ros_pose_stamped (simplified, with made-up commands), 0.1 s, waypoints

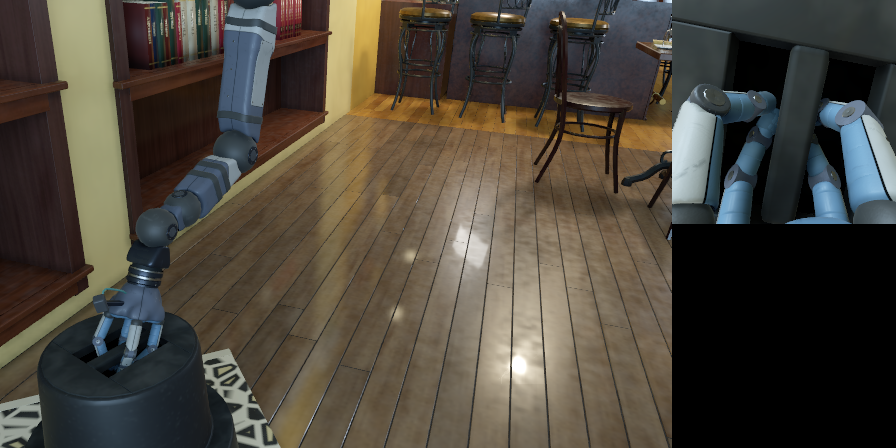R 343 -293 374, 36 -31 -88, -93 -14 -33, 9, tips 0 -20 144, 15 14 143, 3 5 143, -5 -7 142. Base. Camera 1208 -196 1023, -87 28 -41, 29 96 5
pose: {position: {x: 0.3430, y: -0.2928, z: 0.3744}, orientation: {x: -0.713, y: 0.657, z: -0.243, w: 0.010}}
gripper: {position: 0.0089}
thumb: {thumb_x: 0.0000, thumb_y: -0.0202, thumb_z: 0.1438}
index: {index_x: 0.0153, index_y: 0.0142, index_z: 0.1433}
middle: {middle_x: 0.0032, middle_y: 0.0047, middle_z: 0.1426}
ring: {ring_x: -0.0050, ring_y: -0.0074, ring_z: 0.1423}
base: {forward: 0.0000, left: 0.0000, turn_left: 0.000}

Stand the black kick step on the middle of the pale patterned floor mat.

pose: {position: {x: 0.3438, y: -0.2859, z: 0.3756}, orientation: {x: -0.692, y: 0.681, z: -0.238, w: 0.001}}
gripper: {position: 0.0203}
thumb: {thumb_x: 0.0000, thumb_y: -0.0278, thumb_z: 0.1444}
index: {index_x: 0.0225, index_y: 0.0072, index_z: 0.1434}
middle: {middle_x: 0.0013, middle_y: 0.0141, middle_z: 0.1428}
ring: {ring_x: -0.0160, ring_y: -0.0054, ring_z: 0.1430}
base: {forward: 0.0003, left: -0.0009, turn_left: 0.000}
